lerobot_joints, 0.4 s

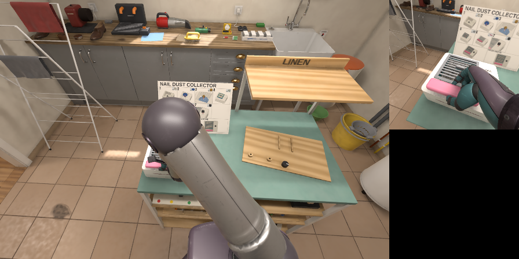R joints -53 47 -12 121 6 -33 54, 424 331 107, 2 49 -87, 100 -4 0, 18, tips 15 24 124, 16 68 125, 7 45 63, -10 42 56, -22 42 51. Torso joints 805. Base. Camera 19 159 847, 64 3 -76, 4 -100 0
{"j1.pos": -52.7, "j2.pos": 47.1, "j3.pos": -12.1, "j4.pos": 121.4, "j5.pos": 6.4, "j6.pos": -32.6, "j7.pos": 53.6, "grip.pos": 18, "thumb_x.pos": 15.4, "thumb_y.pos": 23.5, "thumb_z.pos": 124.0, "index_x.pos": 15.5, "index_y.pos": 67.6, "index_z.pos": 125.2, "middle_x.pos": 6.6, "middle_y.pos": 44.9, "middle_z.pos": 63.0, "ring_x.pos": -10.5, "ring_y.pos": 42.2, "ring_z.pos": 56.0, "little_x.pos": -21.9, "little_y.pos": 41.6, "little_z.pos": 50.7, "t1.pos": 805.2, "forward.pos": 0.0, "left.pos": 0.0, "turn_left.pos": 0.0}

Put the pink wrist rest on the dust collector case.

{"j1.pos": -52.1, "j2.pos": 47.7, "j3.pos": -11.7, "j4.pos": 121.1, "j5.pos": 5.6, "j6.pos": -33.0, "j7.pos": 53.7, "grip.pos": 23, "thumb_x.pos": 15.4, "thumb_y.pos": 20.2, "thumb_z.pos": 124.0, "index_x.pos": 15.4, "index_y.pos": 71.1, "index_z.pos": 125.4, "middle_x.pos": 6.6, "middle_y.pos": 44.9, "middle_z.pos": 63.0, "ring_x.pos": -10.4, "ring_y.pos": 41.4, "ring_z.pos": 56.0, "little_x.pos": -21.2, "little_y.pos": 40.8, "little_z.pos": 51.2, "t1.pos": 805.2, "forward.pos": 0.0, "left.pos": -0.1, "turn_left.pos": 0.0}
